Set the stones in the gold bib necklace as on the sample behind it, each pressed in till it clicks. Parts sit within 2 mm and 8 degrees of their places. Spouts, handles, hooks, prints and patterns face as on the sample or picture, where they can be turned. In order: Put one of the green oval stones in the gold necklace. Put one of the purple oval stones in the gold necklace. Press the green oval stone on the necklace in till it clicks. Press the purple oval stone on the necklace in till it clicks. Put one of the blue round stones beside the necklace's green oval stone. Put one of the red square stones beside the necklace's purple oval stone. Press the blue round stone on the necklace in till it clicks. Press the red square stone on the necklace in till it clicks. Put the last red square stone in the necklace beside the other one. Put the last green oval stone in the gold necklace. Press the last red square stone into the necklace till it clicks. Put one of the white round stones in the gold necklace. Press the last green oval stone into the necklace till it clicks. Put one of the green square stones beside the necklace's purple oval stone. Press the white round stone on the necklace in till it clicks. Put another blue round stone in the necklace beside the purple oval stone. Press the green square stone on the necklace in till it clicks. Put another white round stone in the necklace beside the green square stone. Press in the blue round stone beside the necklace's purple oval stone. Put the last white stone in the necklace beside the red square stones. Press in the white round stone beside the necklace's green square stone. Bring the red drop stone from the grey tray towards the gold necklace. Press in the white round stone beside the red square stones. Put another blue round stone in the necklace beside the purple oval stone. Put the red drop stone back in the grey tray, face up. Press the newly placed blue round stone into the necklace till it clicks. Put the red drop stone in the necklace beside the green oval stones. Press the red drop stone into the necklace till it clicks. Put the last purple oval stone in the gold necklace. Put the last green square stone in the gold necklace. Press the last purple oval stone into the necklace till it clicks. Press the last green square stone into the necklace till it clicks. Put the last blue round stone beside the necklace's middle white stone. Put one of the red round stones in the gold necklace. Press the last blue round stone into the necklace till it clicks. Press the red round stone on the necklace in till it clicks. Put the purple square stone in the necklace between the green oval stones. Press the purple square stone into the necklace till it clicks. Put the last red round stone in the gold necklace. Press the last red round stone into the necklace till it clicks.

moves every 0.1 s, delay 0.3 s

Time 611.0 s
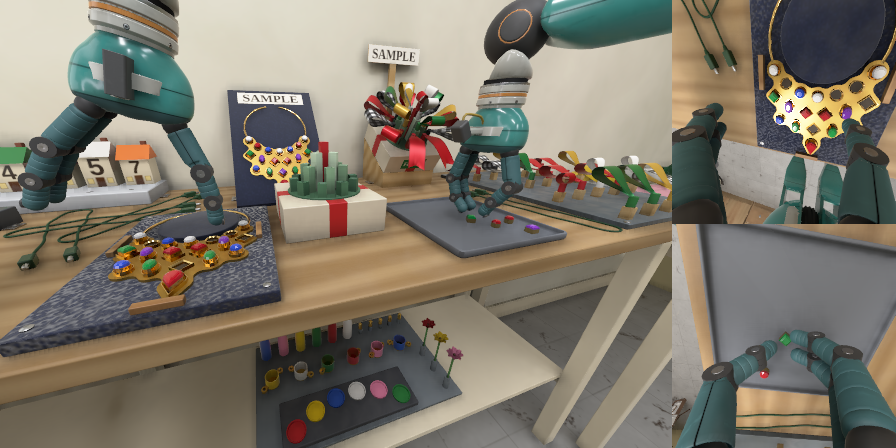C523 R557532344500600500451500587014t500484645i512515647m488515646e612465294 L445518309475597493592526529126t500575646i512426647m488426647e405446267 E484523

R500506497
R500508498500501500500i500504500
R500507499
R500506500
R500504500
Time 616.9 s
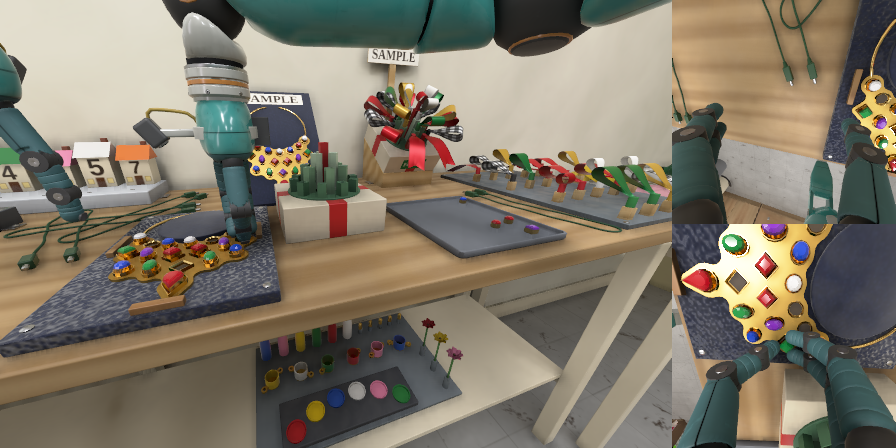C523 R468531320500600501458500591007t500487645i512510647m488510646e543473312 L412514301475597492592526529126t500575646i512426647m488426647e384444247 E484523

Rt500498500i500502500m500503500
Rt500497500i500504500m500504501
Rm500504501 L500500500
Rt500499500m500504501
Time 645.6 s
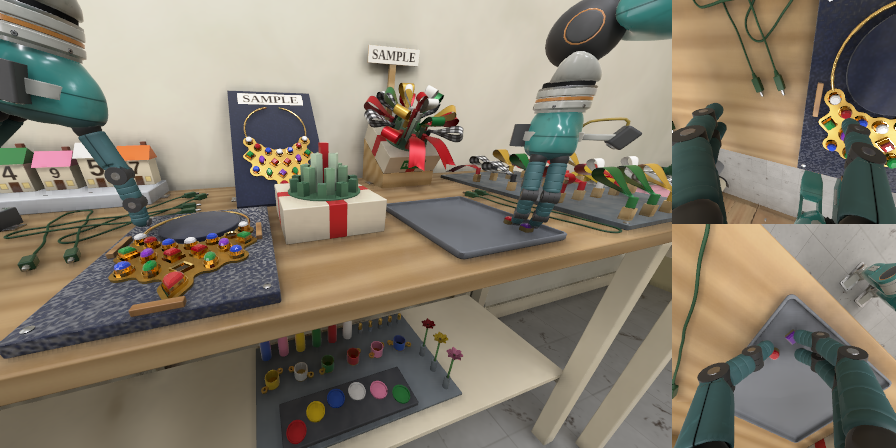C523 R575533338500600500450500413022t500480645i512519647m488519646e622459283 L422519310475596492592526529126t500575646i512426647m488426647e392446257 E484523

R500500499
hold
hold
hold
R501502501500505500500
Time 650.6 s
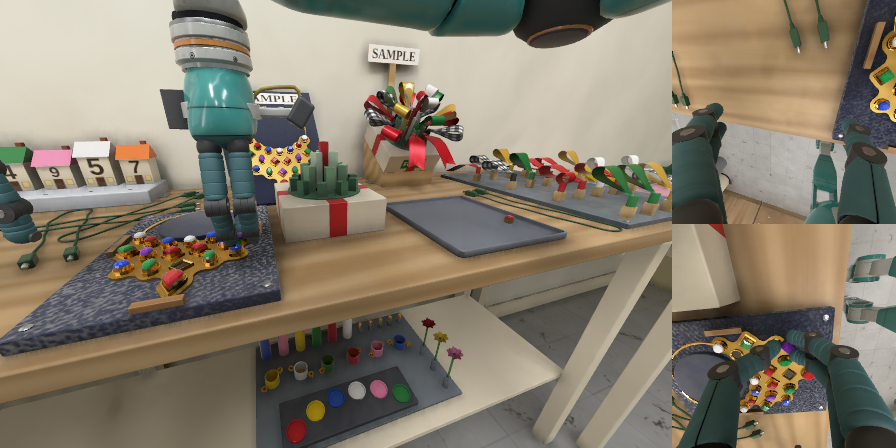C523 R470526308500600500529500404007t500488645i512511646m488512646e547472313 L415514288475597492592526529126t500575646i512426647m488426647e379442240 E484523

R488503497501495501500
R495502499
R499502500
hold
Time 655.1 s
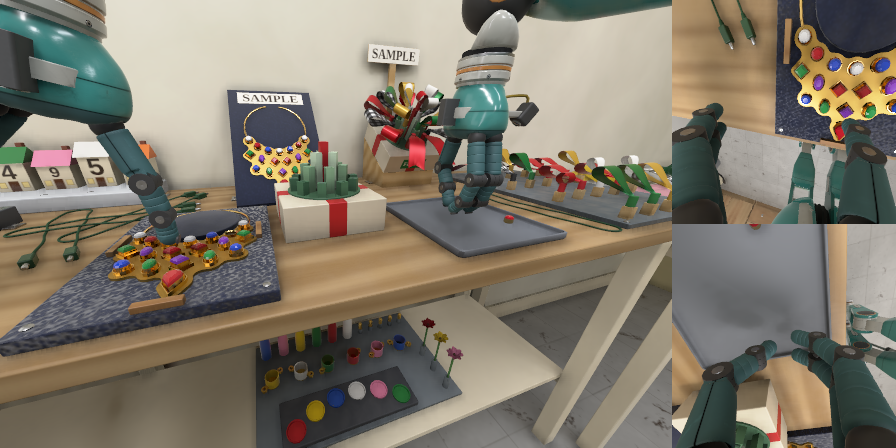C523 R543526333499600500516500401015t500483646i512516646m488516646e608464297 L439518297475597492592526529126t500575646i512426647m488426647e395444259 E484523

R537507515501503500500
R529508511501502500500
R518508507
R509508504500501499500
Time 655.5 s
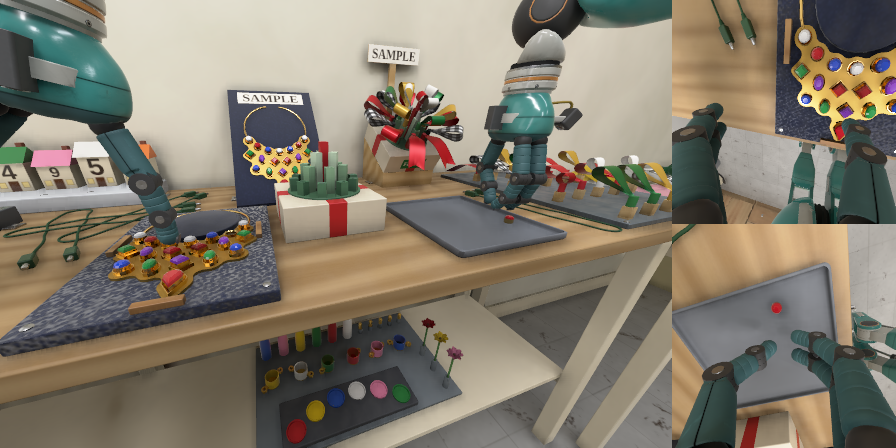C523 R566528342500600500508500400015t500483646i512516646m488516646e617461289 L439518297475597492592526529126t500575646i512426647m488426647e395444259 E484523

R504506501e499498501
hold
R499500500 L500500500
hold
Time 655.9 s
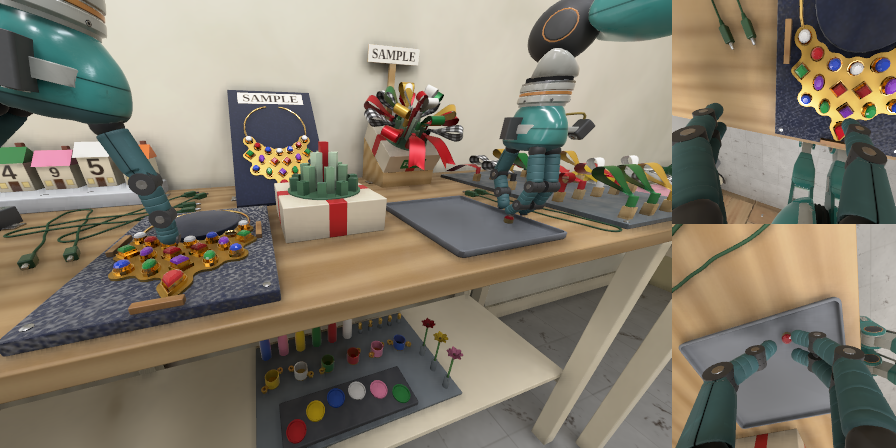C523 R573531345500600500506500400015t500483646i512516646m488516646e619462287 L439518297475597492592526529126t500575646i512426647m488426647e395444259 E484523

hold
hold
R500503500t500497500i500503500m500503500
R500506501
R500508501t500497500i500503500
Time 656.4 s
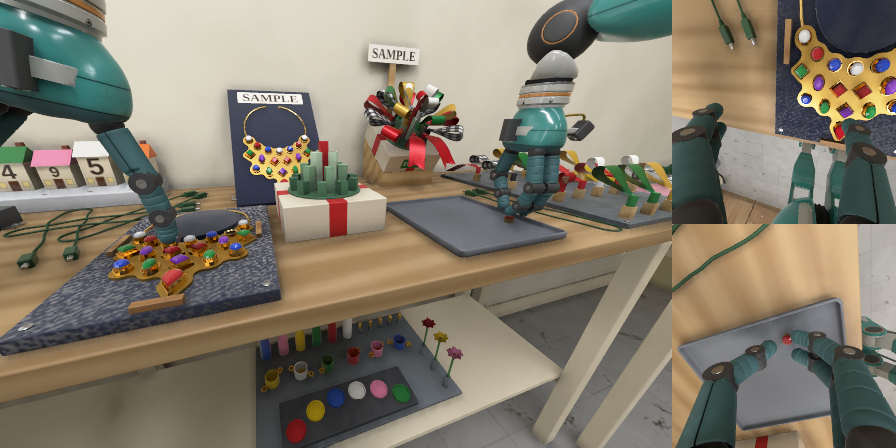C523 R573531345500600500506500400015t500483646i512516646m488516646e619461287 L439518297475597492592526529126t500575646i512426647m488426647e395444260 E484523

R500507500
R500506500
R499505500
hold
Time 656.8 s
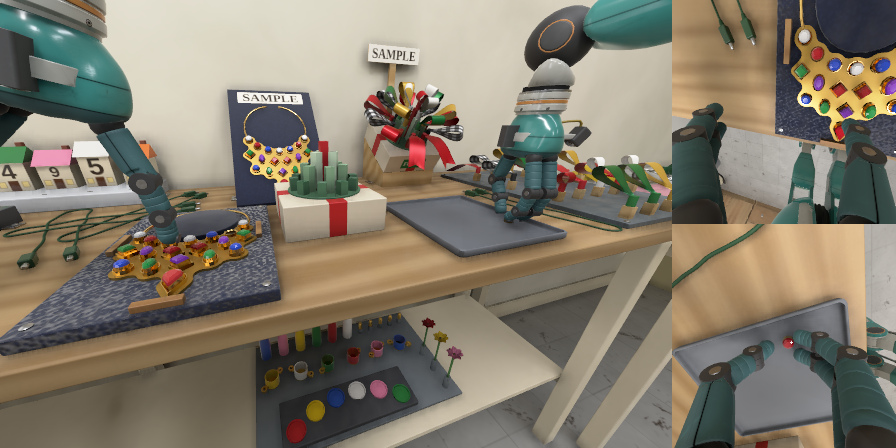C523 R573534345500600500506500400021t500480646i512518646m488518646e618462287 L439518297475597492592526529126t500575646i512426647m488426647e395444260 E484523

hold
R501501500t500504500i500496500m500497500 L499503502
Rt500505500m500496500 L499505504
Rt500505500i500496500 L499507503
Rt500505500i500496500m500496500 L500508501
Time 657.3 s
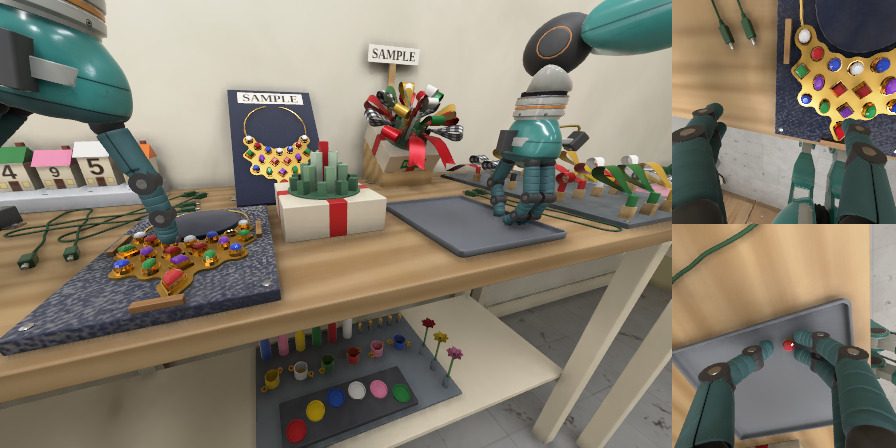C523 R572535345500600500506500400022t500480645i512519646m488518646e618462288 L439518297475597492592526529126t500575646i512426647m488426647e395444260 E484523

Rt500505500i500496500m500496500 L500509500
Rt500505500i500496500m500496500 L500508500
Rt500505500i500495500m500496500 L500506500
Rt500505500i500495500m500496500 L500504500
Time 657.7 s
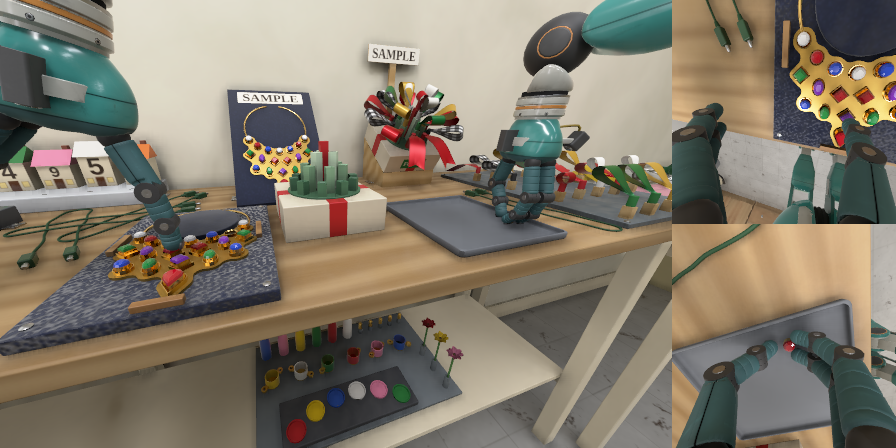C523 R573535345500600500506500400013t500485645i512515646m488515646e618462287 L439521298475597492592526529126t500575646i512426647m488426647e395446260 E484523

Rt500500499i500495500m500498500
Rt500499500i500494500m500501500 L499503500
Rt500503499i500498499m500498499 Lt500500499
Rt500506498
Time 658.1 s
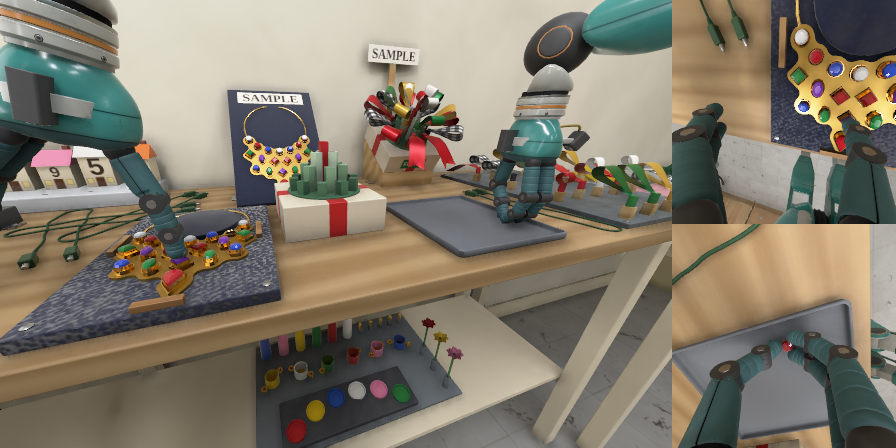C523 R573535345500600500506500400005t500489646i512511647m488511647e618462287 L439523298475597493592526529126t500575646i512426647m488426647e395447261 E484523

Ri500499499
Rt500504499i500498499 Lt500499500
Rm500497499
hold
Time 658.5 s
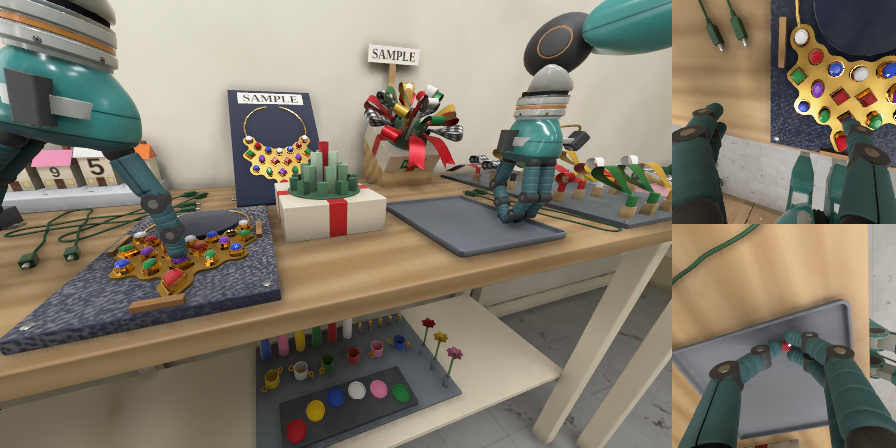C523 R573535345500600500506500400004t500489646i512509647m488511647e618462288 L439523298476597493592525529126t500576645i512426647m488426647e395447261 E484523

Lt500498501
hold
Lt500498502
hold
hold
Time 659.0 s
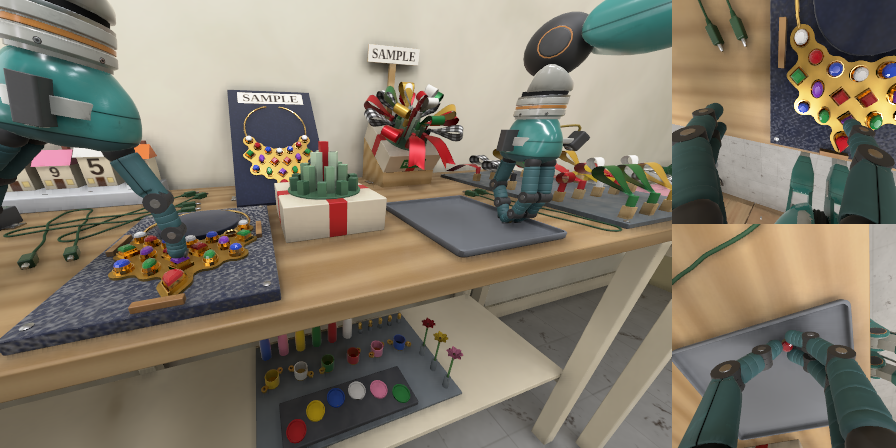C523 R573535345500600500506500400003t500490646i512509647m488511647e618462288 L439523298476597493592525529126t500576645i512426647m488426647e395447261 E484523

Lt500498501
R500500500 L499504499
R499492499 L498514499
R495483499500499500500 L496523498
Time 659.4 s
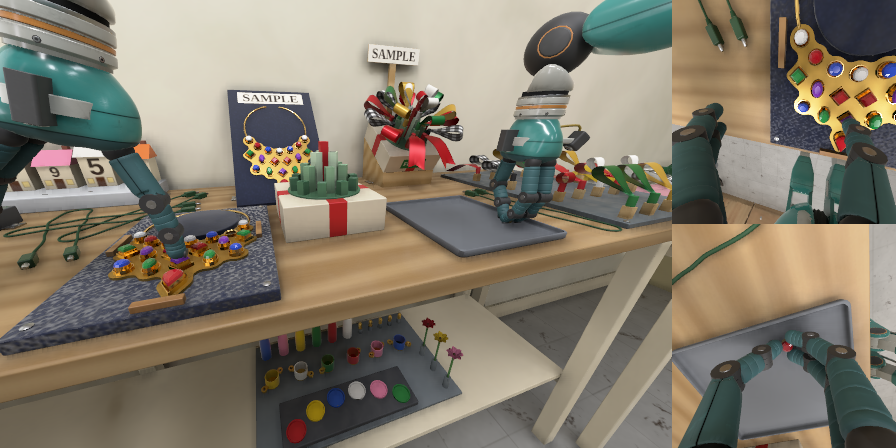C523 R573535345500600500506500400003t500490646i512509647m488511647e618462288 L439523298476597493592525529126t500575646i512426647m488426647e395447261 E484523

R479478496500495500500 L496523497
R462479492499491500500 L496520498
R451484490499489500500 L498511499
R448488489500488500500 L499500499t500497501
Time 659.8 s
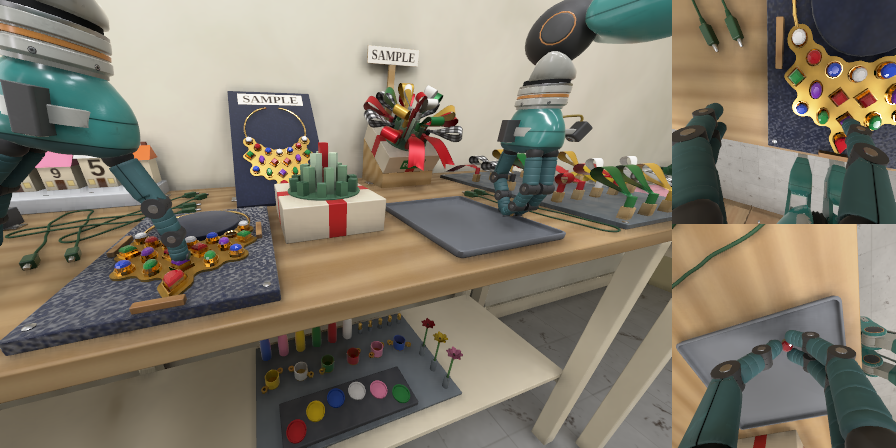C523 R571530345500600500508500400003t500490646i512509647m488511646e618461288 L439525299480598496593521530126t500576645i512426647m488426647e393448260 E484523

R446489488500487500500e476504521 L498486500
R446489487500487500500e472502522 L495474501
R446490486500488501500e468503522 L485472505t500499500
R446493486500488501500e465504522 L472481508t500501500
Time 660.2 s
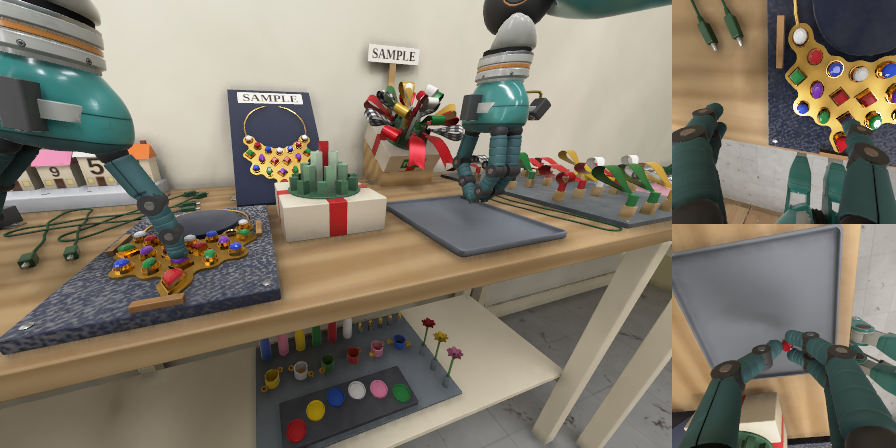C523 R550523339500600500525500403003t500490646i512509647m488511646e612462294 L439524298480598494593521530126t500575645i512426647m488426647e392448259 E484523

R446494487500488500500 L460490512
R446495488499488500500 L454498514t500502500e486498485
R445494489500488500500 L458500514e488498486
R445495488500487500500 L466500511e491503491
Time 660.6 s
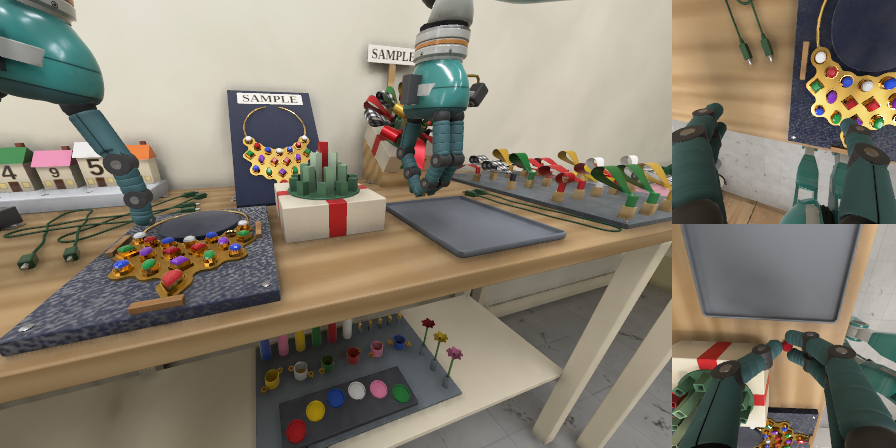C523 R529520334500600500540501409003t500490646i512509647m488511646e598464304 L432514300476597493592525529126t500573646i512426647m488426647e392443256 E484523

R446497490500488501500 L476501507e494503494
R446497493500489501500 L485500505
R445500494500488500500 L493500503
R445505495500488500500
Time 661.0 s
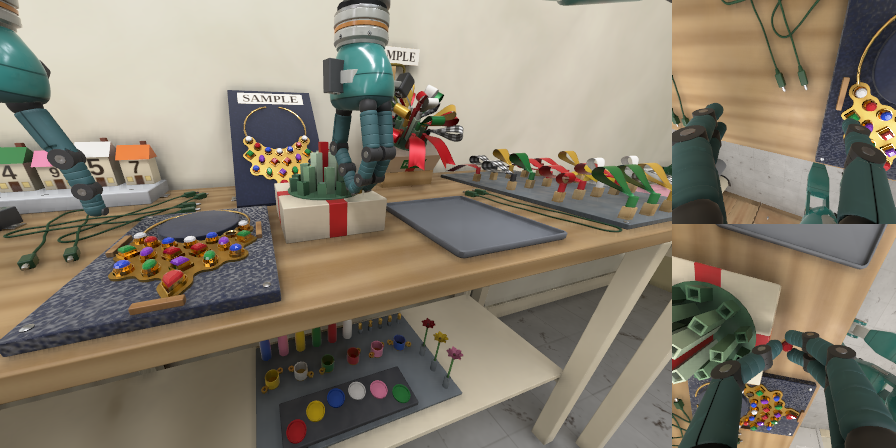C523 R502517328500600500559500419003t500490646i512509647m488511646e578465311 L413514305476597492592526529126t500576646i512426647m488426647e386444250 E484523

R447510496500489501500
R450514498500489501500
R459517498500491500500
R470519499501494500500
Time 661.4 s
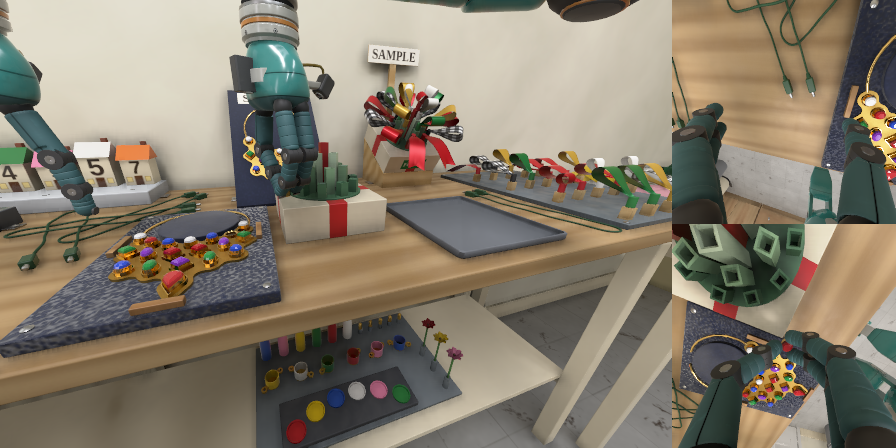C523 R479518325500600500572500431003t500490646i512509647m488511646e555466314 L411514306475597492592526529126t500576646i512426647m488426647e386444250 E484523

R483517500501496500500
R493512500
R498507500
R500504500500500501500
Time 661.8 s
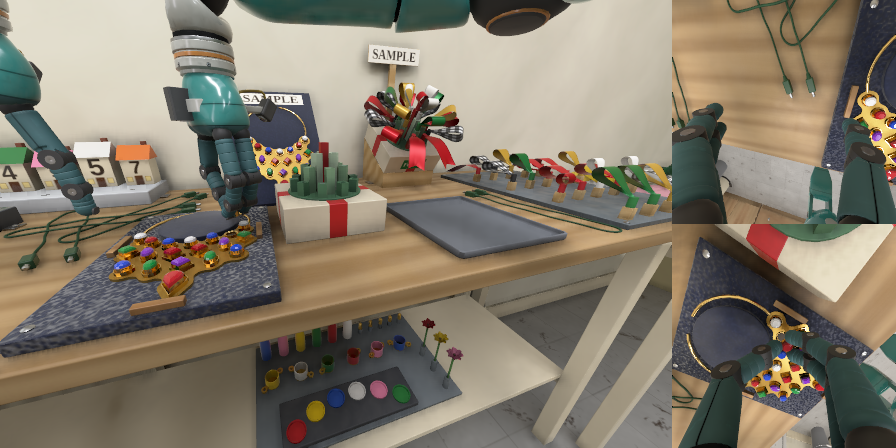C523 R462526324501600500580499440003t500490646i512509647m488511646e537470311 L411514306475597492592526529126t500576646i512426647m488426647e386444250 E484523

hold
hold
hold
R500503500
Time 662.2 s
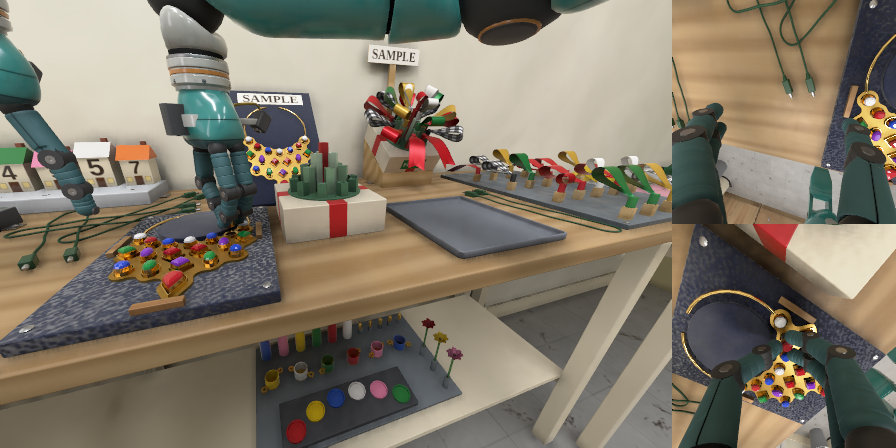C523 R461528324500600500580500441003t500490646i512509647m488511646e535472310 L411514306475597492592526529126t500576646i512426647m488426647e386444250 E484523

R500506500
R500507500
R500506500
R500504500
R500502500
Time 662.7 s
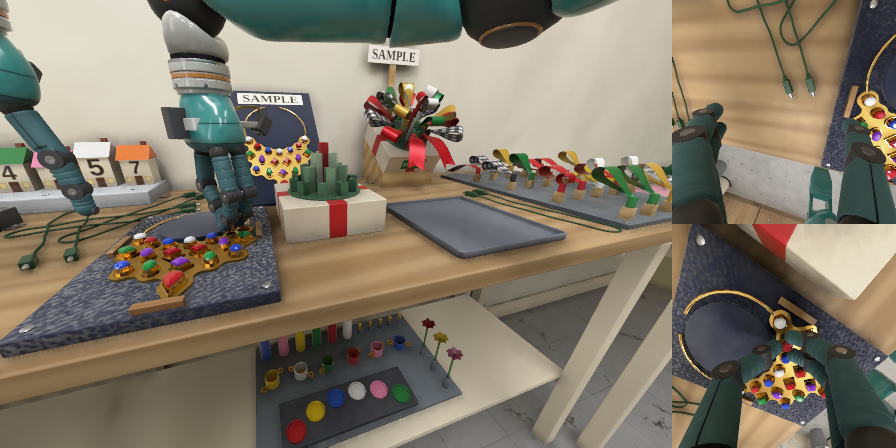C523 R461529324500600500580500441003t500490646i512509647m488511646e535473310 L411514306475597492592526529126t500576646i512426647m488426647e386444250 E484523

hold
hold
Rt500502499i500499500m500499499
Rt500501500i500500501m500501500
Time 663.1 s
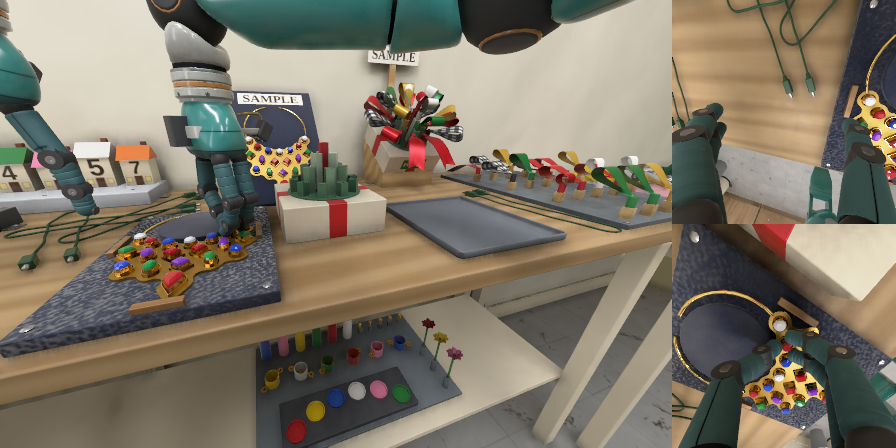C523 R461531324500600500580500441003t500490646i512509647m488511646e535473310 L411514306475597492592526529126t500576646i512426647m488426647e385444250 E484523

Rt500498500i500502500m500502500
Rt500497500i500503500m500503500
Rt500496500i500505500m500504500
R500501500t500496500
Rt500496500i500504500m500501500
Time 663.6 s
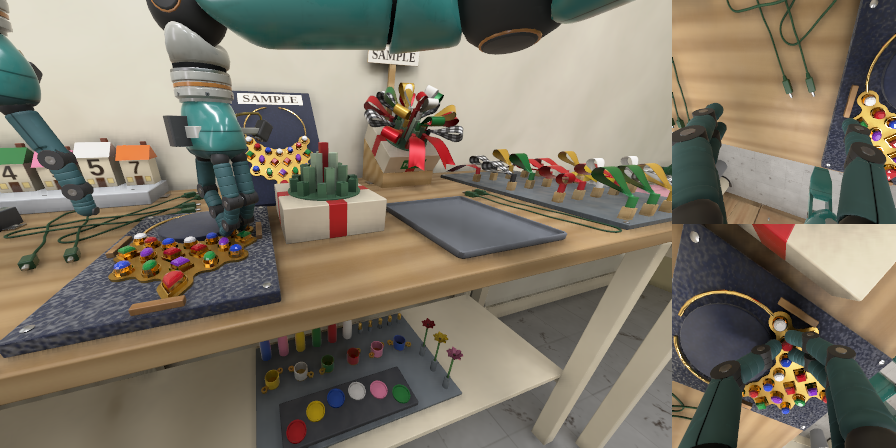C523 R461531324500600500580500441005t500488646i512509647m488512646e535473310 L411514306475597492592526529126t500576646i512426647m488426647e386444250 E484523

Rt500496500i500502500
R500496501t500496501
R500489501500501500500t500496501
R500477500500504500500e500484502
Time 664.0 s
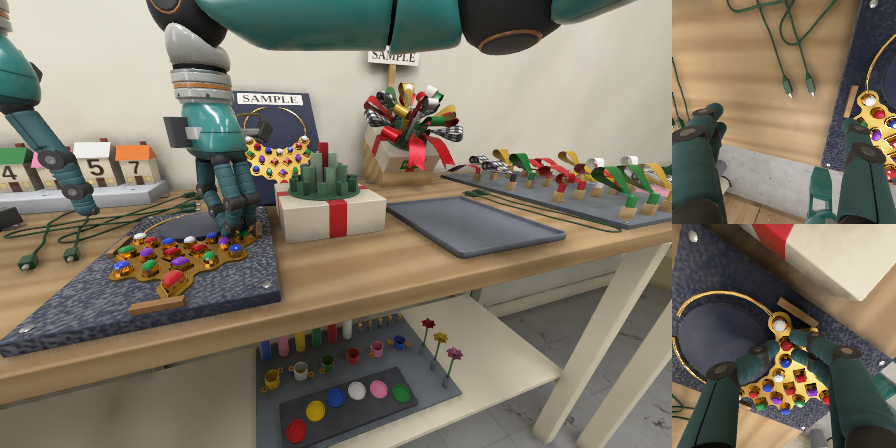C523 R461531324500600500580500441011t500486645i512514647m488515646e535474310 L411514306475597492592526529126t500576646i512426647m488426647e385444250 E484523

R501465499500507500500t500500499
R504456500500511500500t500501500 L505500501
R506452500500513500500 L513499504
R513454501500514500500t500501500 L526500508
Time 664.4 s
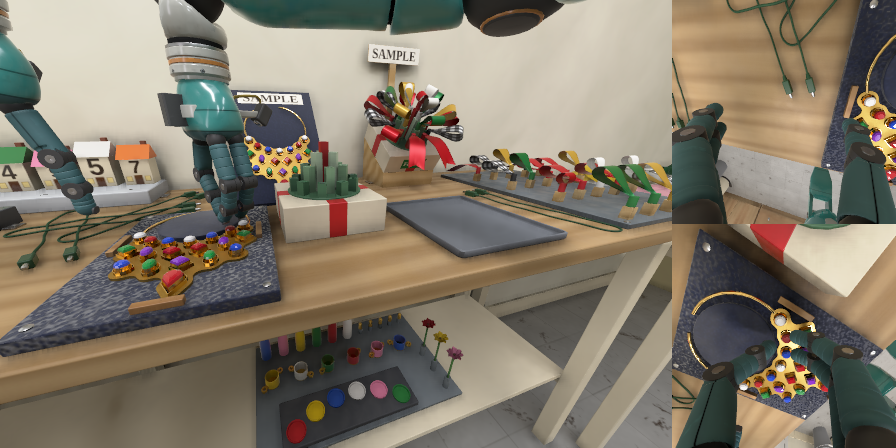C523 R462524324500600500578500437015t500483646i512514647m488515646e535470310 L411514306475597492592526529126t500576646i512426647m488426647e385444250 E484523

R522459501499515500500 L539500513
R533470502499516500500 L547501516
R543485503500517500500e539492506 L550502516
R547496503500516499500e548490503 L546504515
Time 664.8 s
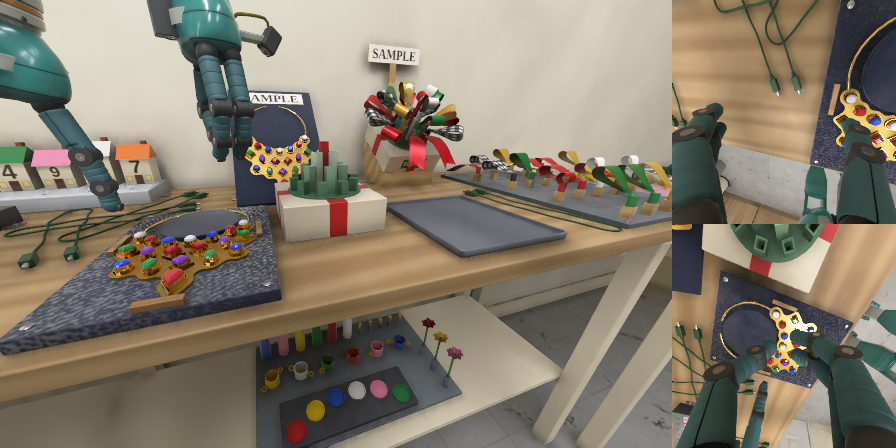C523 R465506325500600501566501425014t500484646i512514647m488515646e538460311 L416514308475597492592526529126t500576646i512426647m488426647e389444253 E484523

R547500502499515499500e547488500 L537506512
R541500502499514500500e542492498 L526508508
R533501502499513500500 L514509504
R524500501500510500500 L506507502
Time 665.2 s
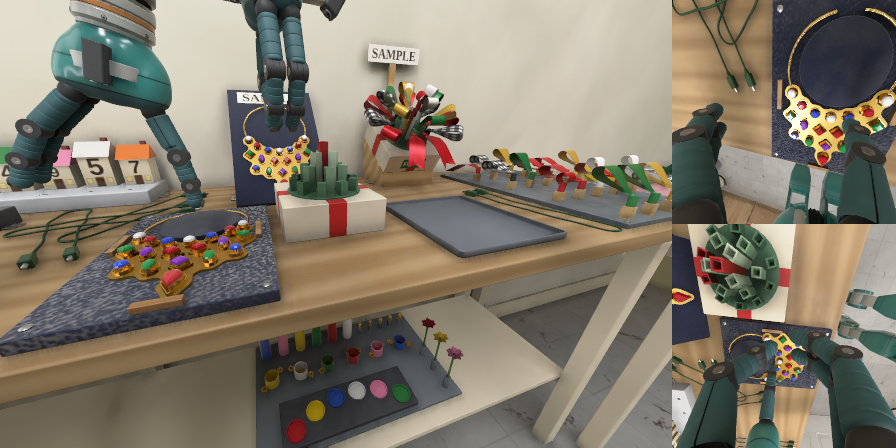C523 R484498326500600500544500410014t500484646i512514647m488515646e554455313 L439515316475596492592526529126t500576646i512426647m488426647e402446265 E484523

R516500501500508499500
R509500501500505499500
R503500500500502500500 L499500500
hold
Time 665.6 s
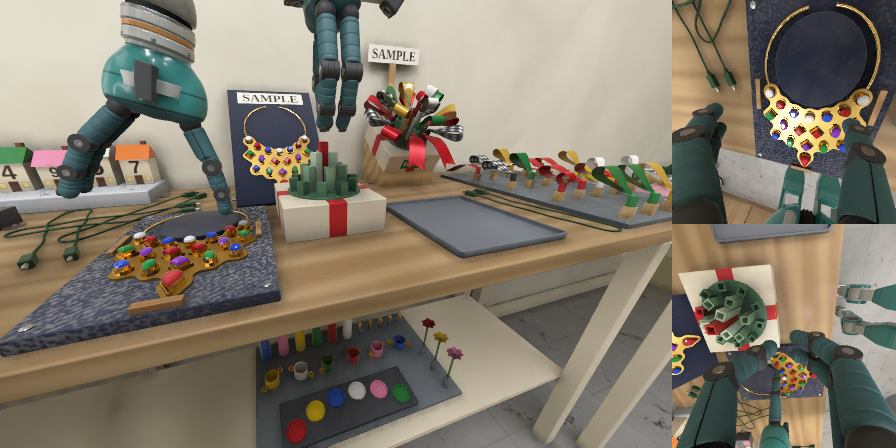C523 R498498326500600500527500404014t500484646i512514647m488515646e569453312 L444518318475597492592526529126t500576646i512426647m488426647e408448270 E484523

hold
R500498500t500496500i500504500m500504500 L499503502
R500495500t500488500i500513500m500513500 L498506503
R500493501t500480500i500521500m500521500 L499508502
R500493501t500475500i500526500m500526500 L500508501
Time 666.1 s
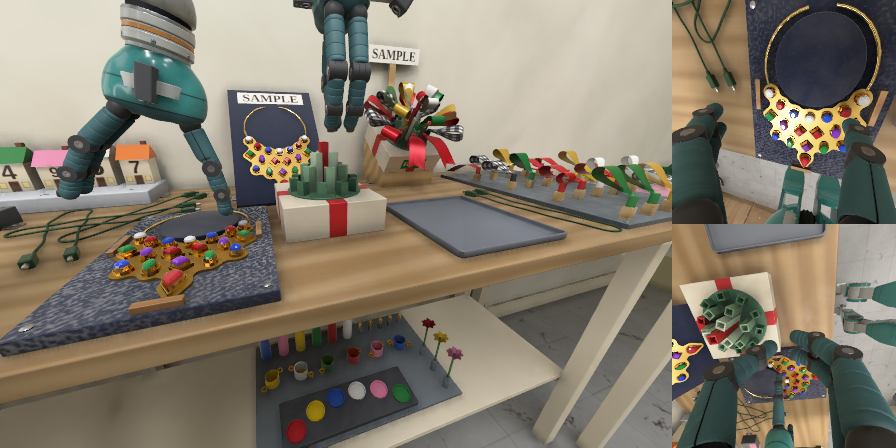C523 R499498327500600500524500403014t500484646i512514647m488515646e571453312 L444518318475597492592526529126t500576646i512426647m488426647e408448270 E484523

R500494500t500473500i500528500m500527500 L500509500
R499495500t500473500i500528500m500528500 L500509499
R499495500t500473500i500524500m500528500 L500506499
R500495500t500476499i500524499m500520500 L500504500
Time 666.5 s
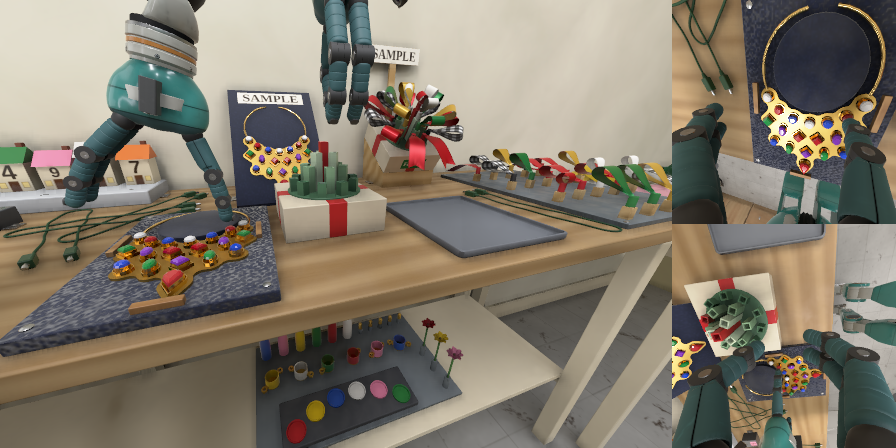C523 R499496327500600500524500403050t500466646i512533647m488533647e571452312 L444521319475597492592526529126t500576646i512426647m488426647e409450270 E484523

Rt500484499m500513499 L500504500
Rt500493499m500508499 Lt500499499
hold
R500500500m500502500
